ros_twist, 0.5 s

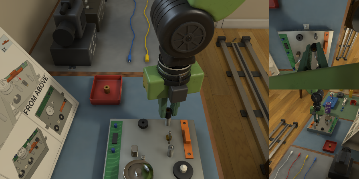R 791 115 95, 0 -1 -100, -97 -24 0, 16. Base. Camera 851 473 540, 3 -70 -71, -100 -3 -1

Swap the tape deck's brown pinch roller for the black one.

twist: {linear: {x: -0.010, y: 0.043, z: -0.040}, angular: {x: 0.01, y: 0.00, z: 0.06}}
gripper: {position: 0.000}
cmd_vel: {linear: {x: 0.000, y: 0.000}, angular: {z: 0.000}}
